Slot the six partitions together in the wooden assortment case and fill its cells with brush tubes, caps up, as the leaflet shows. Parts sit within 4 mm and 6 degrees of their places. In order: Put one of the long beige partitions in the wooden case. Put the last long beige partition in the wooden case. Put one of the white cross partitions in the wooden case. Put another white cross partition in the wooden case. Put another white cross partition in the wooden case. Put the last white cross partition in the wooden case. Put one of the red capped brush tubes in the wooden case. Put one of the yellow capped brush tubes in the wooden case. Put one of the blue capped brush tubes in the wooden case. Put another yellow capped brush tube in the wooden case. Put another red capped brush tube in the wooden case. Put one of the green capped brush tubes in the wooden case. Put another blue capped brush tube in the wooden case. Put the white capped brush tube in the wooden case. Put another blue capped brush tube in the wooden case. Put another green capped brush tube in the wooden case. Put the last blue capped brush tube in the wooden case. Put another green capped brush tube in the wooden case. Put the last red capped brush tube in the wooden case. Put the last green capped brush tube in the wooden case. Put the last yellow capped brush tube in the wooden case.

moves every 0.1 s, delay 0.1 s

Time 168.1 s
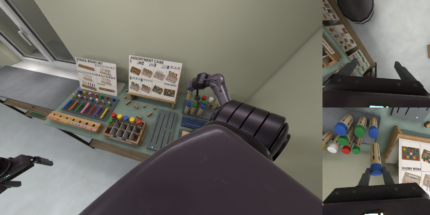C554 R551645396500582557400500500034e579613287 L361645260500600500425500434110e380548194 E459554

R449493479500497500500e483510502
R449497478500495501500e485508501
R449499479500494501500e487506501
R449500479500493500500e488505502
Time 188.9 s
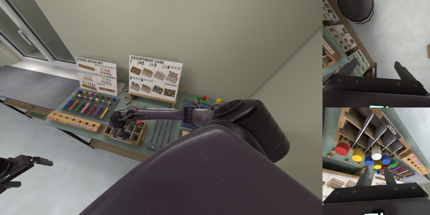C554 R436657341471583549413500450042e542612314 L362645260500600500425500434110e382548194 E459554

R540467514500501500500e520516473
R547477517500503500500e523513472
R552486518500505500500
R554494519500508499500
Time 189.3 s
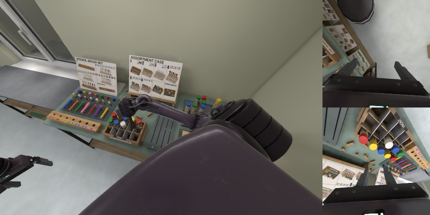C554 R453644348472583549412499452042e553618302 L362645260500600500425500434110e381548194 E459554

R554498519500510499500
R554500518500510500500
R555500517500510500500
R555500517500510500500
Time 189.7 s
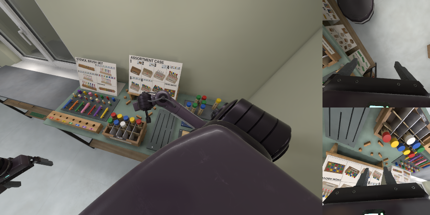C554 R477643356480583552406499465042e565619290 L362645260500600500425500434110e381548194 E459554

R555500516500510500500
R555500515500510499500e513498481
R554500515500510499500e510498483
R554500515500510500500e507500482
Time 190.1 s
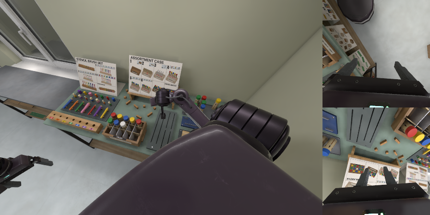C554 R498643363487583554403499477042e570619282 L362645260500600500425500434110e381548194 E459554

R555500513500510500500e503501482
R555499512500510500500e501501484
R555499512500510499500e500501488
R556499511500510499500e500501492
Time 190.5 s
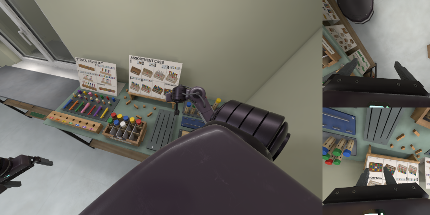C554 R525643370496583556400499494042e572619271 L362645261500600500425500434110e381548194 E459554

R555500511500510500500e501500495
R555500510500510500500e503499497
R556500510500509500500e506498499
R556503509500508500500e511495500
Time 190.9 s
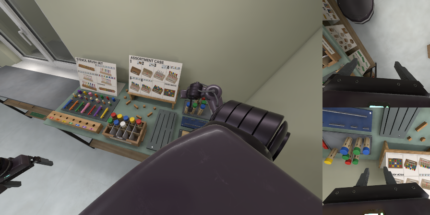C554 R546643374503583556400499507042e572619269 L361645261500600500425500434110e381548195 E459554

R554506509500507499500e517492498
R551514508501505499500e521488494
R547523507
R539533506
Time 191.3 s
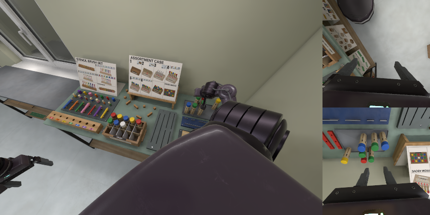C554 R572648379509583555402499517042e581614266 L361645261500600500425500434110e381548194 E459554

R530540504500500500500
R518540502
R508535500
R502524499
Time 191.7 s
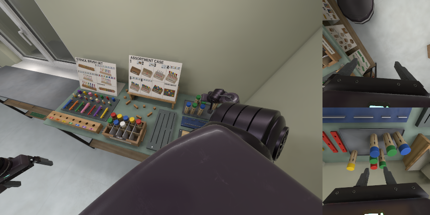C554 R583663382509583555402499517042e584611265 L361644261500600500425500434110e380548195 E459554

R500513498
hold
hold
hold
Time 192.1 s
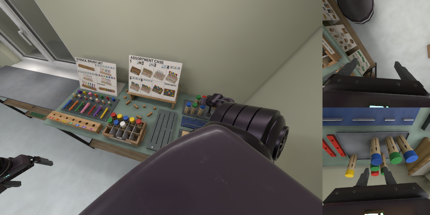C554 R584670381509583555402500517042e584611264 L361645261500600500425500434110e381548195 E459554

R500500499
R500501499
R499506499
R498512498501500500500
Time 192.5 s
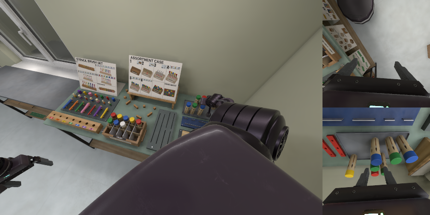C554 R584671381509583555402500517042e584611264 L361645261500600500425500434110e381548195 E459554

R498516498
R499517498
R500512499
R500508500
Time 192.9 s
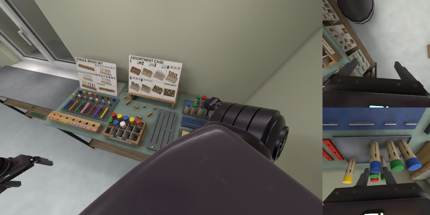C554 R583678381509582556402500517042e584612264 L361645261500600500425500434110e381548195 E459554

hold
hold
hold
R501499498500500500489
hold
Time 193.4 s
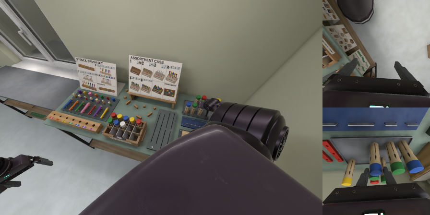C554 R583680381509582556401500517042e584612264 L361645261500600500425500434110e381548195 E459554

hold
hold
hold
hold
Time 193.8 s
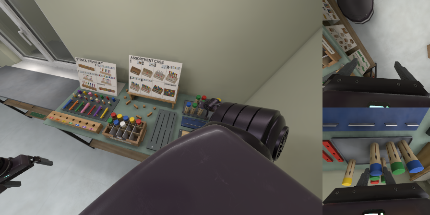C554 R583680381509582556401500517035e584612264 L361645261500600500425500434110e381548195 E459554

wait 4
R499500499
hold
hold
hold
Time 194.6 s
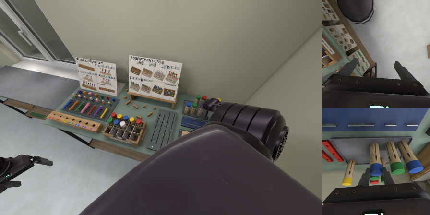C554 R583680381510582556402500517034e584612264 L361645261500600500425500434110e381548195 E459554

R500492499
R500481499
R501467499e504497499
R501457499
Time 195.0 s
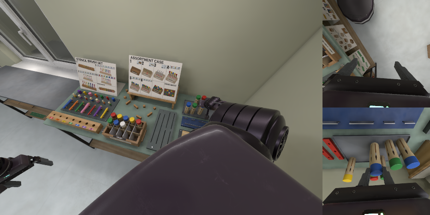C554 R582674381509582556401499517034e584612263 L361645261500600500425500434110e381548194 E459554

R501450499
R499449499
R494455498
R487463496
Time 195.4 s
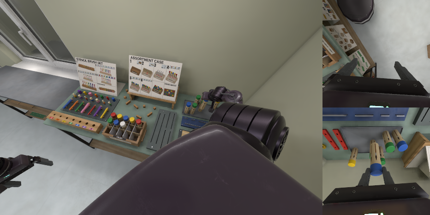C554 R581651380509582556401499517034e582613266 L361645261500600500425500434110e380548195 E459554

R473474492
R459484487500499500500
R451492484500496500500e489506497
R448497483500494500500e492504495
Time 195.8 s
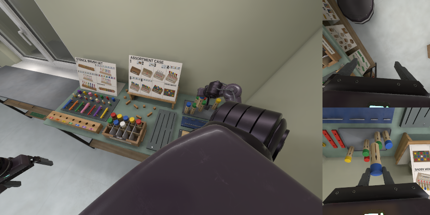C554 R568643376509582556401500516034e578615267 L361645261500600500425500434110e380548194 E459554

R448499483500492500500e494503494
R449500483500491500500e496502496
R449500483500491501500e499500498
R449500484500490501500
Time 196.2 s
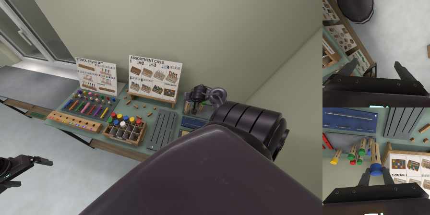C554 R542643368501582557400500502034e576616264 L361645261500600500425500434110e381548195 E459554

R449500484500490500500
R448500483500491500500
R449500483500491501500
R449500483500490501500
